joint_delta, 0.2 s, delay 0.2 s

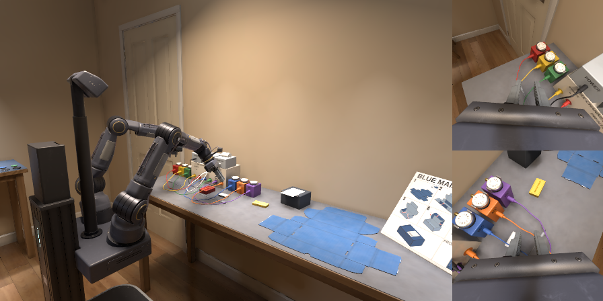R joints -20 34 -7 81 -54 68 87, 585 -246 123, 31 -49 -82, -81 -59 5, 27. L joints -53 40 -41 77 -41 69 87, 573 176 199, 39 60 -70, 83 -55 0, 27. Torso joints 370. Base. Camera -435 -1155 560, 74 64 -20, 65 -76 1

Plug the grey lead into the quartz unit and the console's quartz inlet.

R477549453485512565668500 L561585491465540548616500 B500500500
